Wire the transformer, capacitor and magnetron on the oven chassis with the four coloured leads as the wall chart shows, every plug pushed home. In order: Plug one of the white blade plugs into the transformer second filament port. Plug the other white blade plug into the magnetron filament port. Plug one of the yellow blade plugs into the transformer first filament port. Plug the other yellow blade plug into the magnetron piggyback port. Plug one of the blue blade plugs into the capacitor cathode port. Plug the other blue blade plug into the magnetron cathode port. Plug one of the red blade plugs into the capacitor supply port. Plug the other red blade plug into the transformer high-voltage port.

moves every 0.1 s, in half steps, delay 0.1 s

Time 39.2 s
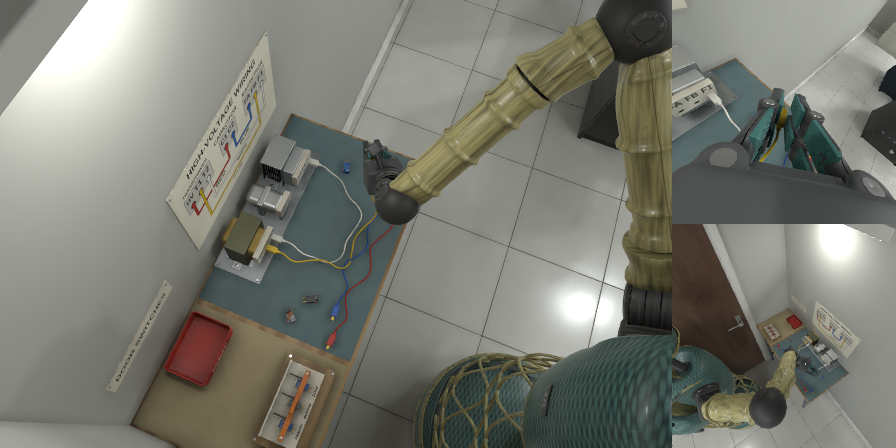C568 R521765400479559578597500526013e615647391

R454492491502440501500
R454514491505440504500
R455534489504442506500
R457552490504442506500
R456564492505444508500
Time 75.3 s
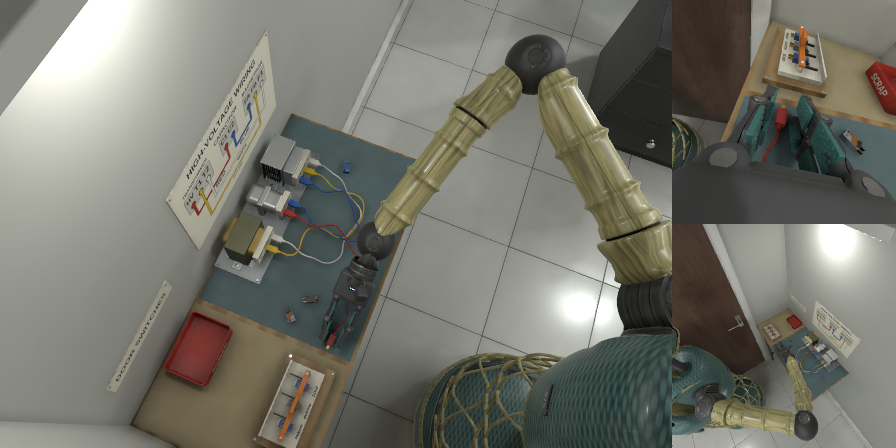C568 R503801303463550422410501543027e600713422

hold
R498504499
hold
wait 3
R502484507502504501500
R506460517504510500500
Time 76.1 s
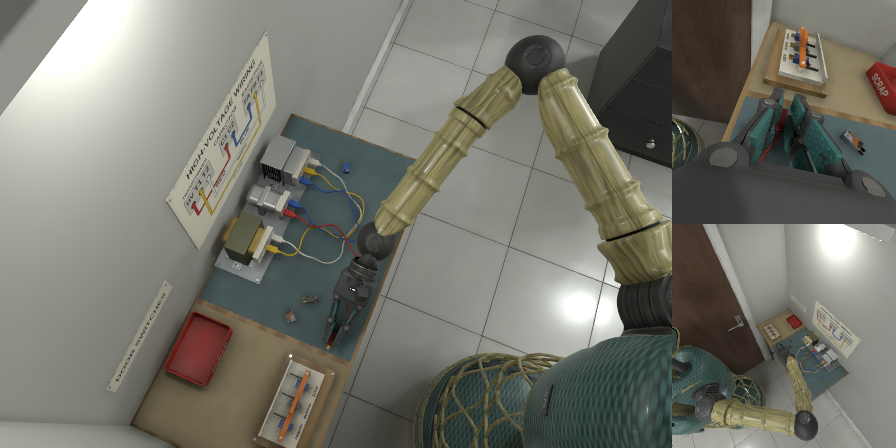C568 R503801303463550421410501543013e600714422

R510436525505514498500
R510426530506518496500
R503424531506524496500
R492426531506530496500
R483428532506536496500
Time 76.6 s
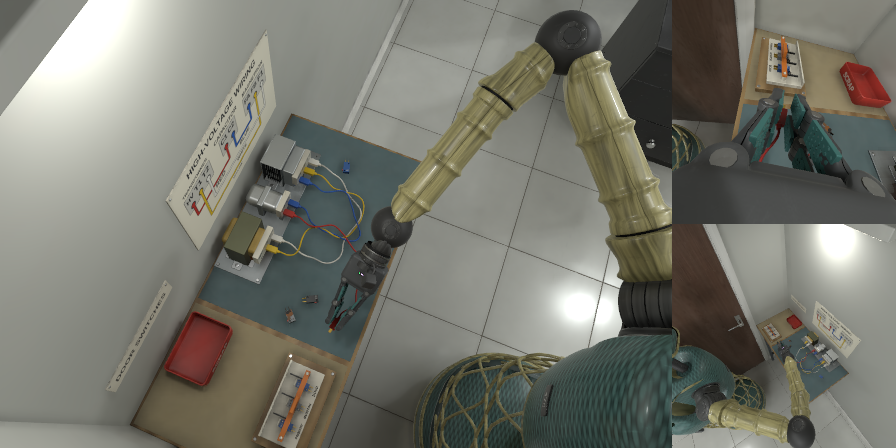C568 R505785310452553430417500556013e610693420

R471430532507546494500
R464432533505552493500e502356411
R461442534504556495500e493362396
R458454537503558497500e482380392
R457474539501560498500e468406395
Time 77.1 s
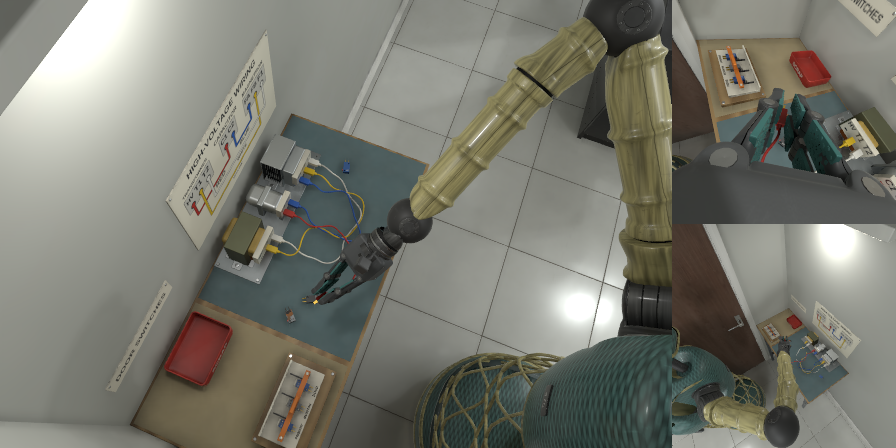C568 R497766320431558458448500585013e613659402

R456496541500560500500e449436405
R457520539501560503500e430468421
R457540539502560505500e412496434
R459556540501558509500e398520443
R457566539501554509500
